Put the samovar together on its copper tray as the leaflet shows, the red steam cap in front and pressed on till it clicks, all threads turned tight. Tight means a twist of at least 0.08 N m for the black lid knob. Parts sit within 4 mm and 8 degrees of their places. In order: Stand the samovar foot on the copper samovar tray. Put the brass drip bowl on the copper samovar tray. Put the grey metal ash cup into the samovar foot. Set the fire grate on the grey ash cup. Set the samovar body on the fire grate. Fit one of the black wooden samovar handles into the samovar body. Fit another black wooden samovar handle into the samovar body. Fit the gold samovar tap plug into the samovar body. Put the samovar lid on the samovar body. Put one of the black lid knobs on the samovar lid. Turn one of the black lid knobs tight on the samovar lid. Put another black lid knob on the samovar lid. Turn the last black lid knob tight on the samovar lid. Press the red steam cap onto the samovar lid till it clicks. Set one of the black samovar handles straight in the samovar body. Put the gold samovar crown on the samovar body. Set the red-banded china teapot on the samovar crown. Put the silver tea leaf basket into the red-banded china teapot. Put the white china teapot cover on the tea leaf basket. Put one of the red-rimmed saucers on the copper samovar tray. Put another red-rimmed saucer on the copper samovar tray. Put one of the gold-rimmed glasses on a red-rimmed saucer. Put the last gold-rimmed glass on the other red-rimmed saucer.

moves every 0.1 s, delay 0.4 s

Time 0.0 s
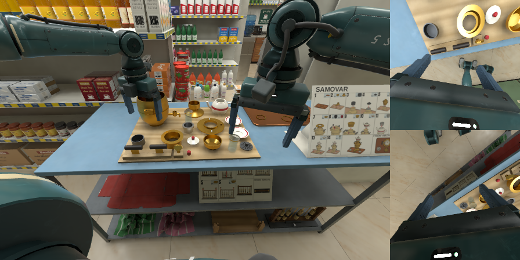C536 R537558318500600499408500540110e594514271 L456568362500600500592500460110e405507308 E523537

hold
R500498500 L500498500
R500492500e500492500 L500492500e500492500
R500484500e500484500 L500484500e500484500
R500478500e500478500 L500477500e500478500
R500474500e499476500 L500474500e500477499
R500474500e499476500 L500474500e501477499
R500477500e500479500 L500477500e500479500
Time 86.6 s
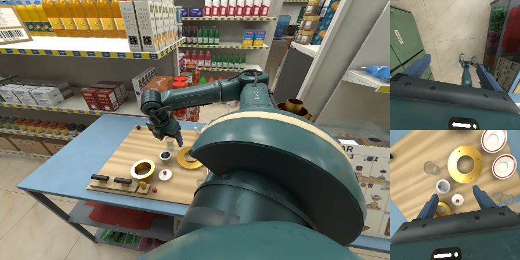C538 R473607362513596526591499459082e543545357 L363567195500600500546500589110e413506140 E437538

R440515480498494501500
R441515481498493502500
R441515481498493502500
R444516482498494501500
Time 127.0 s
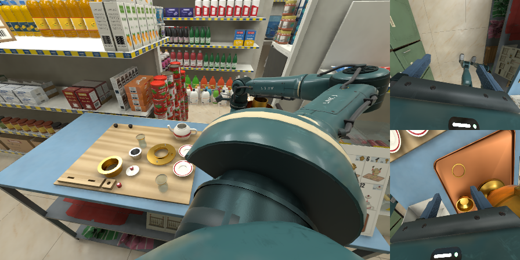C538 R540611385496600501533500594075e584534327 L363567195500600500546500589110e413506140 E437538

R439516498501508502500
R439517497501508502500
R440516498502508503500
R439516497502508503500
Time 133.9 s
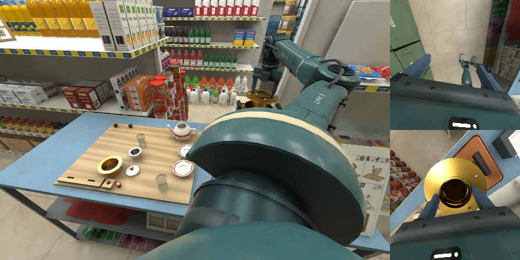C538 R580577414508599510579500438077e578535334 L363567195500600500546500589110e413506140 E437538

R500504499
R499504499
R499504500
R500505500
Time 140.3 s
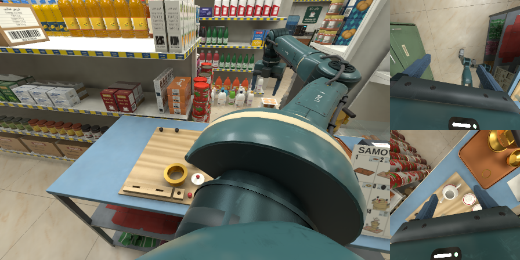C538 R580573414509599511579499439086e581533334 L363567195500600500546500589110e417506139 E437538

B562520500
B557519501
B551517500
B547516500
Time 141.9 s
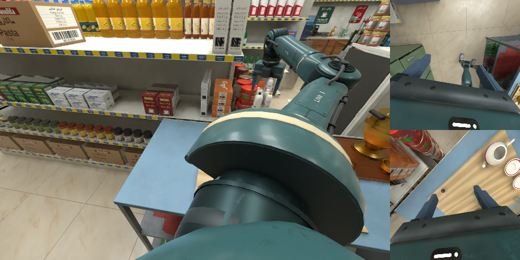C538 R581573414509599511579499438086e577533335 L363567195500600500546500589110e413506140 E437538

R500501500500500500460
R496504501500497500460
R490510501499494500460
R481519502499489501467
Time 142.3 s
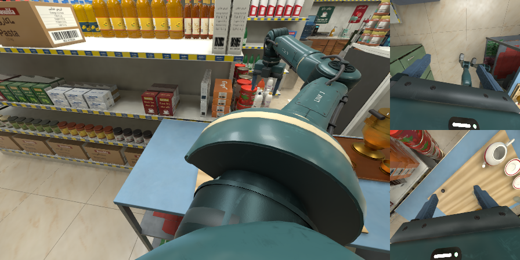C538 R580573414509599511579499438086e578533335 L363567195500600500546500589110e413506140 E437538

R472528503498483501500
R465536504498478501500
R460541504498475501500
R457543503497474502500
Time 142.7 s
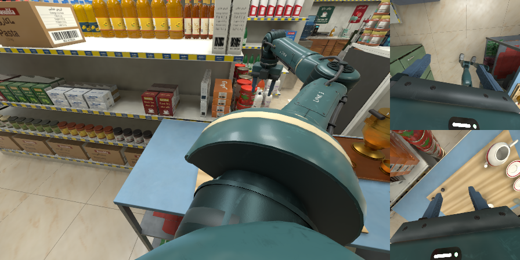C538 R578576414508599510582499443058e577534335 L363567195500600500546500589110e413506140 E437538

R458543503497474501500
R458543504497473501500
R458544504497473500500
R458544503497474500500
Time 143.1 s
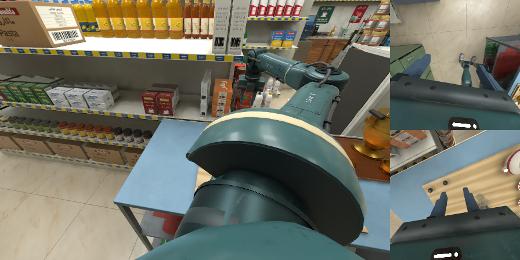C538 R565590416504599509595499468039e576537337 L363567195500600500546500589110e413506140 E437538

R459544503497474500500
R463541503498475500500
R466539503498477500500
R473533502498481499500
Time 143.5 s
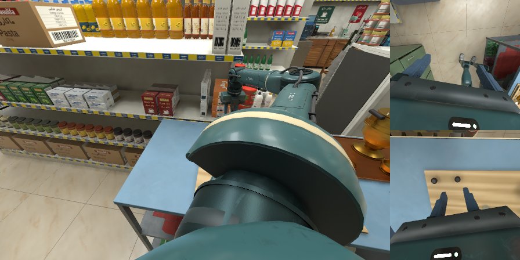C538 R545611418500600505599499512039e568540344 L363567195500600500546500589110e413506140 E437538

R479527501499485499500
R487520501500490500500
R494512501500494500500
R498505500
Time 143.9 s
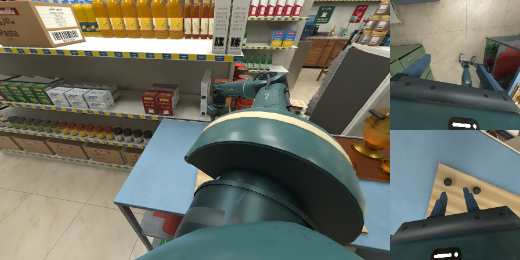C538 R529628419499600501589500545039e555544352 L363567195500600500546500589110e413506140 E437538

R499502500500499500500
hold
hold
hold
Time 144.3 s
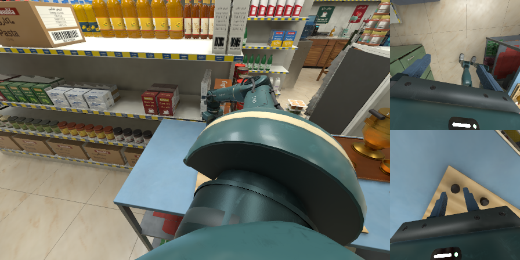C538 R525635419500600500582500557039e547548355 L363567195500600500546500589110e413506140 E437538

R501503500
R501508501
R501513501
R501514500
R500511500
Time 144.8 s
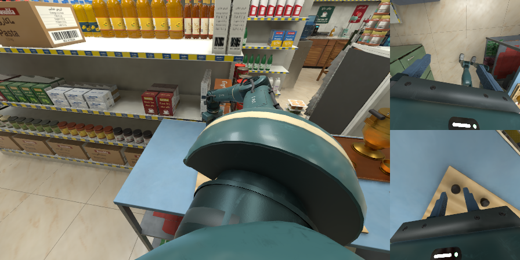C538 R525636419500600500582500557039e546548355 L363567195500600500546500589110e413506140 E437538

R500506500
R500502500
R500501500
R500500500500500500475
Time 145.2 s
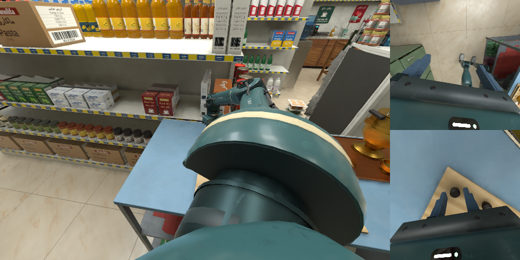C538 R525641419500600500582500557039e544550356 L363567195500600500546500589110e413506140 E437538

R500500500
hold
hold
hold
hold
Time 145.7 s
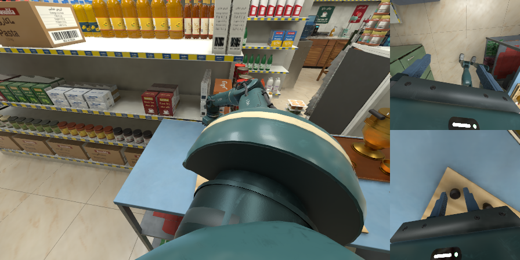C538 R525642419500600500582500557038e543551356 L363567195500600500546500589110e413506140 E437538

R500499500
R500495500
R500490500
R500482500
R500474500
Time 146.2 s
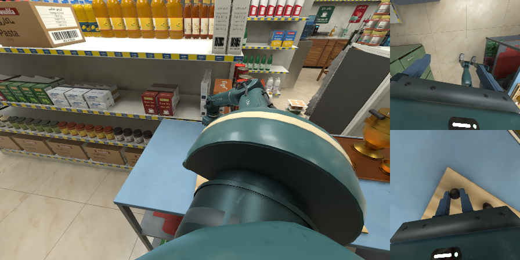C538 R525642419500600500582500557024e543551356 L363567195500600500546500589110e413506140 E437538

R500465500
R500458500
R501456500
R501458500
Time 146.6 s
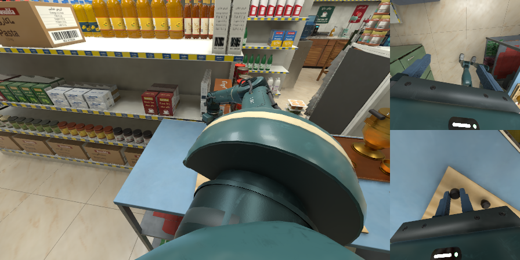C538 R525636419500600500582500557024e545549356 L363567195500600500546500589110e413506140 E437538

R500473500
hold
hold
hold
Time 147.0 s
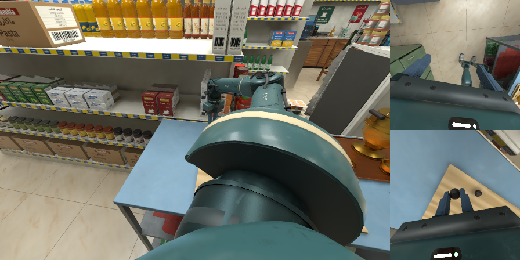C538 R525619419500600500582500557024e552545353 L363567195500600500546500589110e413506140 E437538

hold
hold
B498499500
B493498500
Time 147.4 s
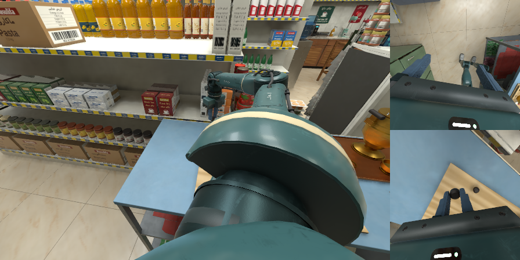C538 R525614419500600500582500557024e554544352 L363567195500600500546500589110e413506140 E437538

B486496500
B479493500
B472491500
B465489500
B459487500
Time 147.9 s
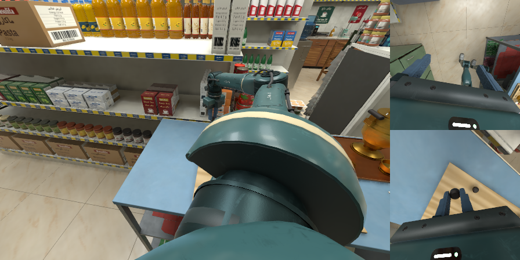C538 R525615419500600500582500558024e554544353 L363567195501600500546500589110e413506140 E437538

B453485500
B448483499
B443481499
B440480500
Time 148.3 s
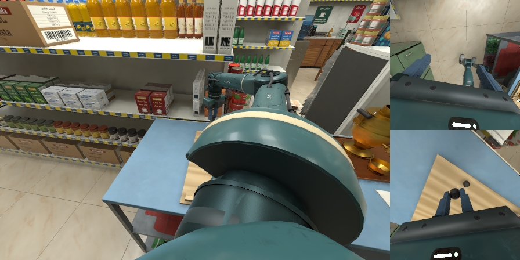C538 R525615419500600500582500557024e552544353 L363567195501600500546500589110e411506140 E437538

B436480500
B433479500
B431478500
B430477500
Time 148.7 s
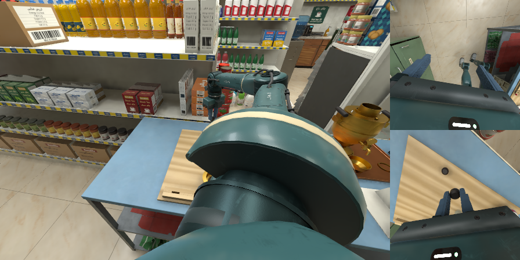C538 R525615419500600500582500557024e551544353 L363567195500600500546500589110e410506141 E437538

B430477499
B431478499
B431478500
B432478500
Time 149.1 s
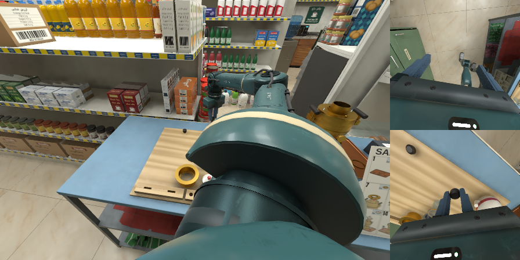C538 R525614419500600500582500557024e550544353 L363567195500600500546500589110e409506141 E437538

B435479500
B440481500
B443482500
B449484499
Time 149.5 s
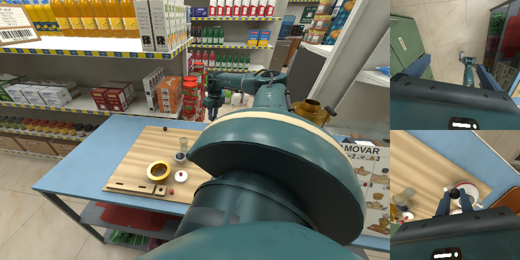C538 R525614419500600500582500557024e550544353 L363567195500600500546500589110e410506141 E437538

B454485499
B460487500
R499500500 B465488500
B472491500
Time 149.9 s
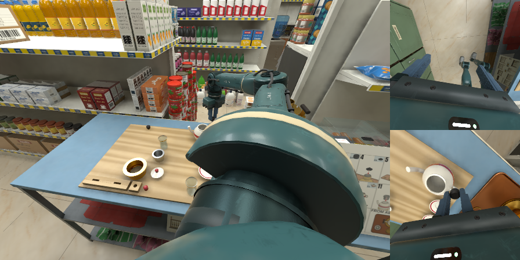C538 R525615419500600500582500557024e554544353 L363567195500600500546500589110e413506140 E437538

B479493500
B487496500
B494498500
hold
